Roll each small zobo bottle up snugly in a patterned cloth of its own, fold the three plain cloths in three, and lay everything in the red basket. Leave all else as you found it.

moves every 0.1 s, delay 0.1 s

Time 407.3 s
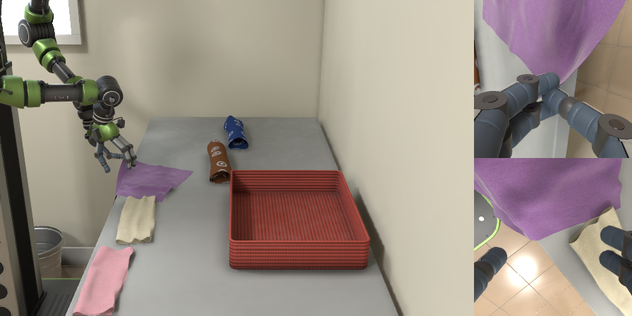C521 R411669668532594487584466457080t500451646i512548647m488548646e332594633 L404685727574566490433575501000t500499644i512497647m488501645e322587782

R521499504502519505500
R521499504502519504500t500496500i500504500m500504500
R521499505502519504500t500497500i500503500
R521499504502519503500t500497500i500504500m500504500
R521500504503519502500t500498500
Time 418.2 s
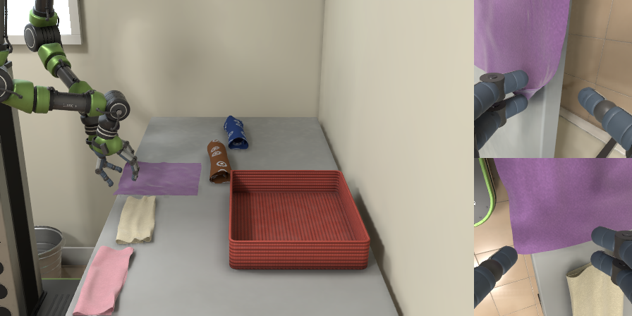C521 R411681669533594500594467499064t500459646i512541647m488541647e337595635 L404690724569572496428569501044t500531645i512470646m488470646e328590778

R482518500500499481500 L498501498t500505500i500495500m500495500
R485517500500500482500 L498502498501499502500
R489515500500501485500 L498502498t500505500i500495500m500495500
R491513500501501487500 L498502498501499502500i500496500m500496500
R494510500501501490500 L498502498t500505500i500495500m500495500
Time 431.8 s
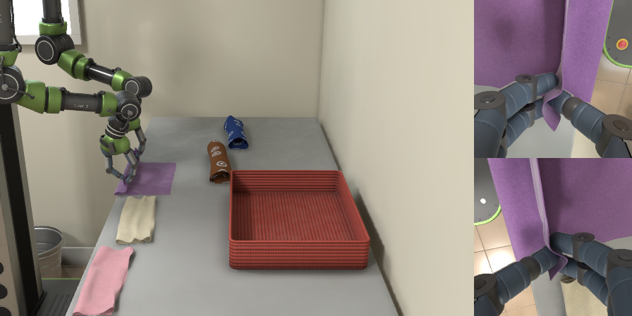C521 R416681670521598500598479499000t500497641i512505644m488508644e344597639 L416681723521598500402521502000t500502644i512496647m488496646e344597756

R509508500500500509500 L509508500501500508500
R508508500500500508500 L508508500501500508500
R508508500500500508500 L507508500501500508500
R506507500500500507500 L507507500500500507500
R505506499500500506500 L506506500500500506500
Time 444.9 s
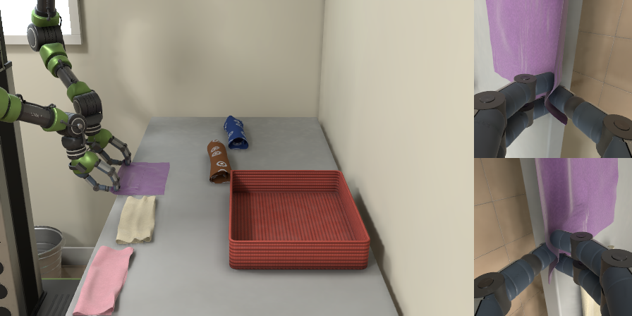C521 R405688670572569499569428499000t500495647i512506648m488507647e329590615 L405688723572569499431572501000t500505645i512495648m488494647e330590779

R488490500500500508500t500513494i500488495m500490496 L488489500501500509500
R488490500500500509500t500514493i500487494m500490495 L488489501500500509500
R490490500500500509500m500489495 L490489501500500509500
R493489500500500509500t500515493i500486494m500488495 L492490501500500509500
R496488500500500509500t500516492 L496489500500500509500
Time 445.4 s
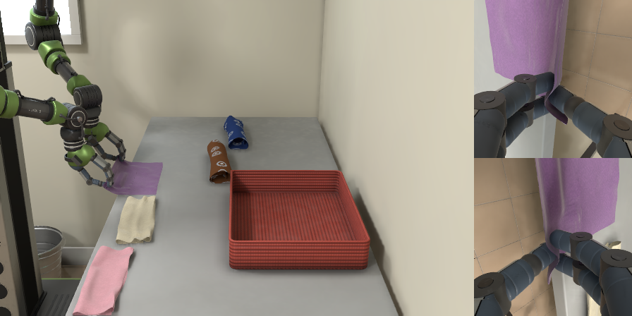C521 R400684670564577499577436499000t500495647i512506648m488507647e327589614 L400684723564577499423564501000t500504645i512495648m488494647e327589780

R500488500500500509500t500517491i500485493m500487494 L500488500500500509500
R503487500500500509500t500518491i500484493 L504487500500500509500
R506487500500500509500t500518490i500484492m500486493 L506486500500500509500
R508486499500500509500t500519490i500483492m500485493 L508486500500500509500
R508487499500500509500t500520489i500482491 L509487499500500509500
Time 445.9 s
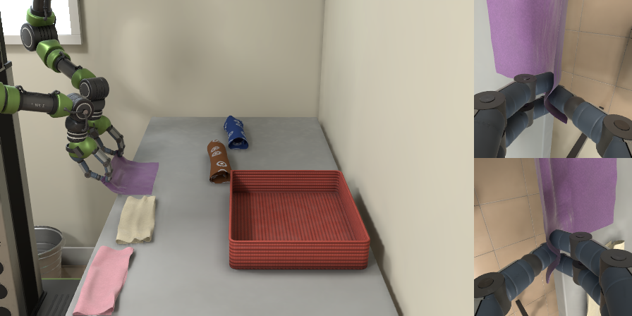C521 R400680670555584499584445499000t500495646i512506648m488507647e325590618 L399680723555584499416555501000t500504645i512495648m488494647e325590777

R509488500500500509500m500484492 L509489500501500509500
R509490500500500509500t500521488i500481491 L508490500501500509500
R508492500500500509500t500522487i500481490m500483491 L508492500501500509500
R507493499500500509500i500480490m500482491 L507493500500500509500
R506494499500500509500t500523487 L506494500500500509500
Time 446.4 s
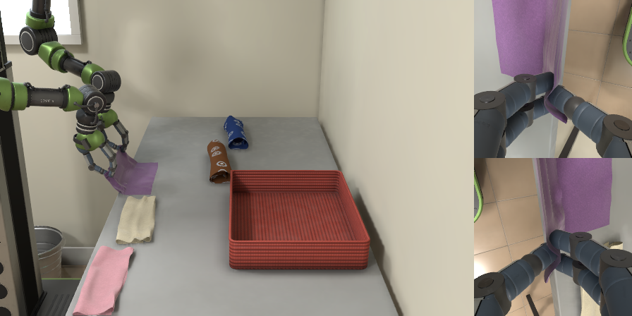C521 R403675670543590500590457499000t500495646i512506648m488506647e326592625 L403675723543590499410543502000t500504645i512495648m488494647e327592770

R506495499500500510500t500524486i500479489m500481490 L506494500500499509500
R506495500500501510500t500524485i500478489 L506495500500500509500
R506496500500501509500t500525484i500478488m500480489 L507496500501500509500
R507497500500500509500t500526484i500477488m500479489 L507497500501500509500
R507498500500500509500 L508498500501500509500
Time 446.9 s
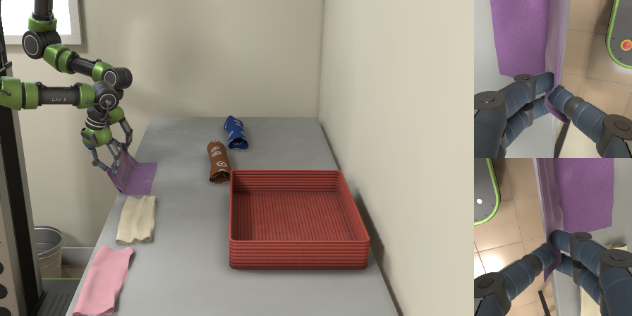C521 R405673670530595500595470499000t500496646i512505648m488506647e331594631 L405673723531595499405531502000t500504645i512495648m488494647e332594764

R508501499500500508500t500527483i500476487m500478488 L507501500500500509500
R508504499500500507500t500528482 L508504500500500508500
R507506499500500506500i500475486m500477488 L507506500500500506500
R506506500t500529481m500477487 L506506501500500504500
R503504500500500503500
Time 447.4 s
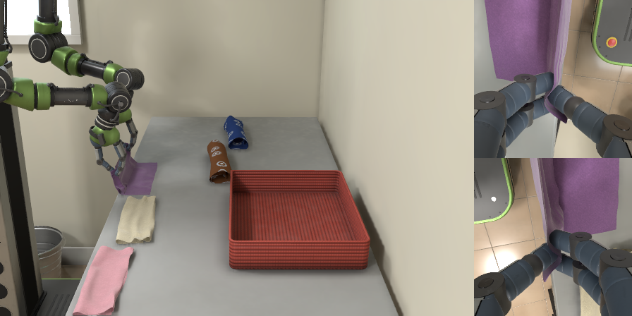C521 R408674670520598500598480499000t500496646i512505648m488506647e338596636 L408674723520598500402520502000t500504645i512495648m488494647e339596759

R501502500 L501502501
hold
hold
hold
hold
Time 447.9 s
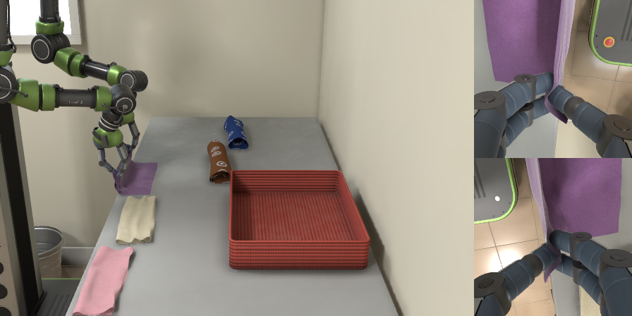C521 R409675670517599500598483499000t500496646i512505648m488506647e340596637 L409675723518598499402518502000t500504645i512495648m488494647e340596758

hold
R501498500 L501498500
R503496500 L503496500500500501500
R507494499500500501500 L507494500
R510493499500500502500 L510493500500500502500
R514495499500500503500 L513495500501500503500
R516496499500500504500 L516496500501500504500
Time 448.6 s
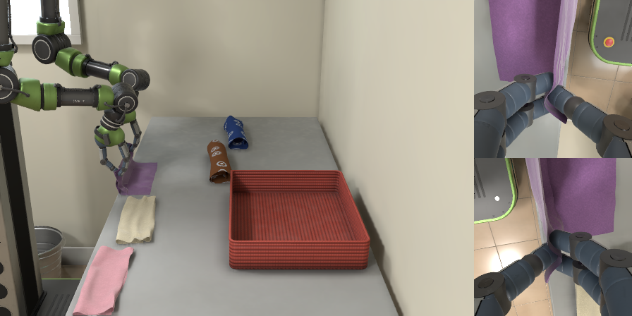C521 R411674670516599500599484499000t500496646i512505648m488506647e342596638 L411674723517599499401517502000t500504645i512495648m488494647e342596757

R517498500 L518498500500500504500
R517499500500500503500 L518499500500500503500
R517502499 L517501500500500502500
R516503499500500502500 L516503500500500502500
R516505499500500502500 L516505500500500502500
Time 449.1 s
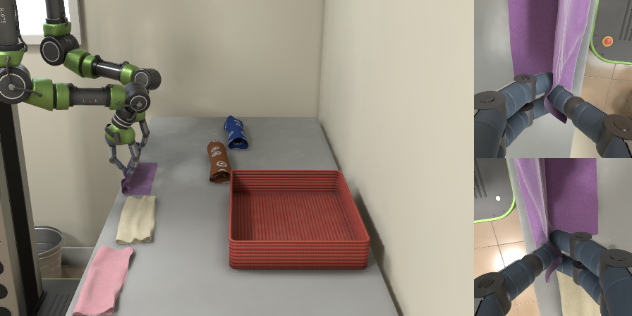C521 R418673670512599500599488499000t500496646i512505648m488506647e349597641 L418673723512599500401512502000t500504645i512495648m488494647e350597754

R515506499500500503500 L516506500500500503500
R516508499500500503500 L515508500500500503500
R514509499500500503500 L515509500500500503500
R513511500500500503500 L513511500500500503500
R512512500 L512512500
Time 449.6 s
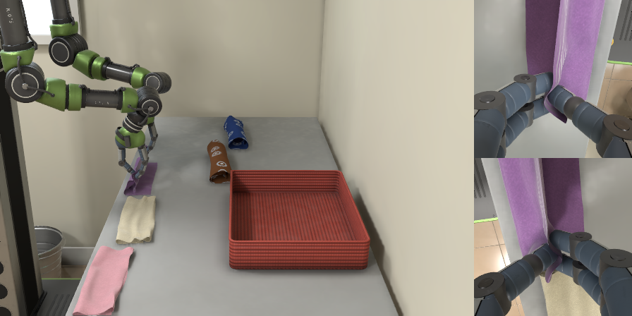C521 R424676670508600500600492499000t500496646i512505648m488506647e358597644 L424676723508600500400508502000t500504645i512495648m488494647e358597751

R510513500500500502500 L510513500501500502500
R509514499 L508514500
R507515499500500501500 L507514500500500501500
R505514500500500501500 L505514500500500502500
R503512500 L504512500
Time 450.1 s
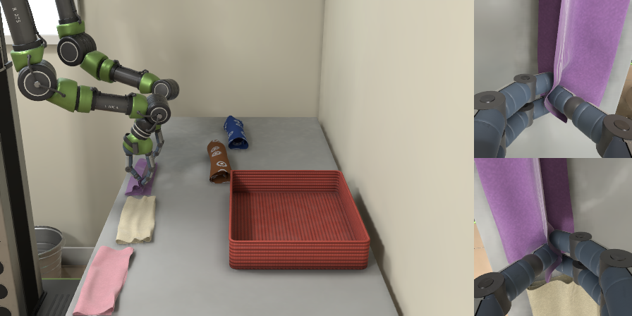C521 R429682670505600500600495499000t500496646i512505648m488506647e365596646 L429682723505600500400505502000t500504645i512495648m488494647e366596748

R502509500500500501500 L502510501
hold
hold
R499501500
hold
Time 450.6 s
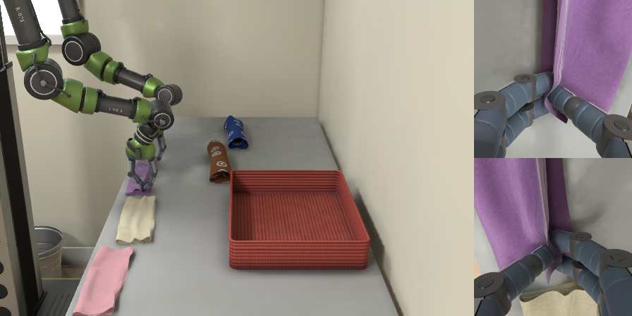C521 R430685670504600500600496499000t500496646i512505648m488506647e368596647 L430685723504600500400504502000t500504645i512495648m488494647e369595747

hold
L499500500
R501499500t500525484i500477488m500479489 L500500500t500476485i500522488m500520489
R503500499t500513492i500488493m500489494 L503500500t500488492i500512493m500511494
R505500499t500497498i500501497m500501498 L505500500t500504499i500498498m500498499
R506500499t500490500i500507499m500507500 L506500500t500510501i500493499m500493500
